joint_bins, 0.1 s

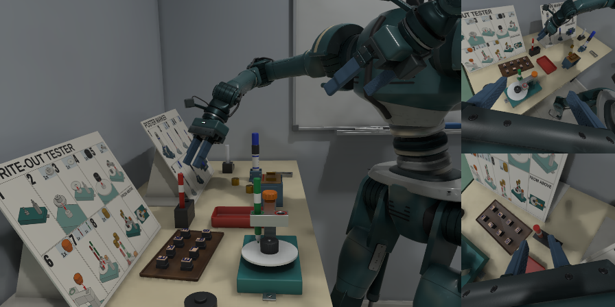R joints 63 77 -79 122 -126 51 41, 468 -305 171, 56 13 -81, 24 -97 1, 36. L joints 33 54 -4 141 -79 81 -10, 321 133 370, 24 -76 -61, -97 -25 -6, 110. Torso joints 456. Base. Camera 804 661 402, -41 -89 -20, -90 43 -3

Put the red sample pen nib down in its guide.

104 127 154 128 128 132 124 83 128 128 128 128 128 128 128 255 128 128 128 128
